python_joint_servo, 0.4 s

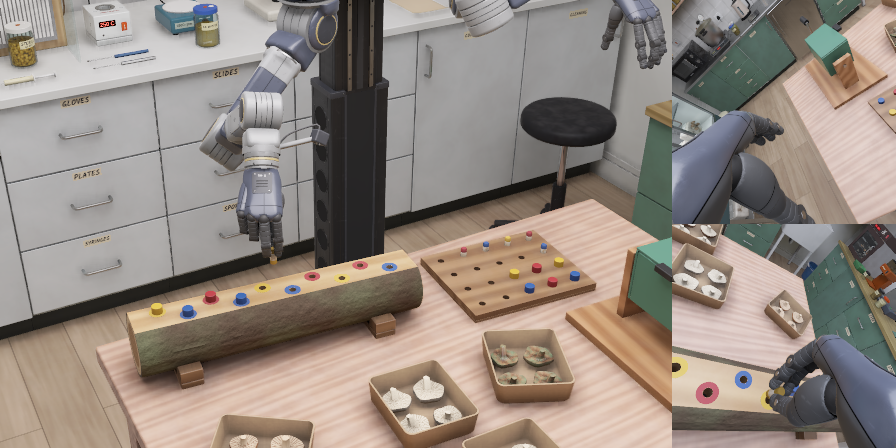R joints 68 54 -46 87 33 -86 14, 511 -498 1046, 0 0 -100, 90 -45 0, 2, tips 16 37 125, 25 54 126, 6 55 126, -10 42 58, -22 41 53. L joints -29 104 62 104 -74 -104 -71, 458 318 1237, 0 0 -100, -100 0 0, 96, tips 15 12 123, 21 -106 124, 4 -106 125, -13 -107 122, -28 -104 102. Torso joints 654. Base. Camera 1801 -1053 1915, -76 40 -51, 47 88 -1
right.servo_j([1.185, 0.935, -0.809, 1.523, 0.579, -1.503, 0.249])
right.gripper.move(0.002)
right.move_thumb(0.016, 0.037, 0.125)
right.move_index(0.025, 0.054, 0.126)
right.move_middle(0.006, 0.055, 0.126)
right.move_ring(-0.010, 0.042, 0.058)
right.move_little(-0.022, 0.041, 0.053)
left.servo_j([-0.500, 1.816, 1.084, 1.822, -1.292, -1.814, -1.246])
left.gripper.move(0.096)
left.move_thumb(0.015, 0.012, 0.123)
left.move_index(0.021, -0.106, 0.124)
left.move_middle(0.004, -0.106, 0.125)
left.move_ring(-0.013, -0.107, 0.122)
left.move_little(-0.028, -0.104, 0.102)
torso.move(0.654)
base.move(0.000, 0.000, 0.000)

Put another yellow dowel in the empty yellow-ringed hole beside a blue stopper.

right.servo_j([1.210, 0.960, -0.811, 1.465, 0.610, -1.463, 0.206])
right.gripper.move(0.000)
right.move_thumb(0.017, 0.046, 0.122)
right.move_index(0.023, 0.049, 0.124)
right.move_middle(0.006, 0.050, 0.124)
right.move_ring(-0.011, 0.042, 0.057)
right.move_little(-0.021, 0.040, 0.053)
left.servo_j([-0.498, 1.817, 1.084, 1.820, -1.292, -1.815, -1.246])
